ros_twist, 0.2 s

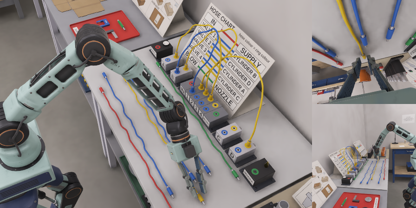R 521 -333 37, 1 -71 -71, 100 1 0, 24. Base. Camera 149 -757 1121, 29 58 -76, 90 -44 0

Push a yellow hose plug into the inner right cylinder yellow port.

twist: {linear: {x: 0.002, y: -0.017, z: -0.051}, angular: {x: 0.01, y: 0.01, z: -0.01}}
gripper: {position: 0.024}
cmd_vel: {linear: {x: 0.000, y: 0.000}, angular: {z: 0.00}}
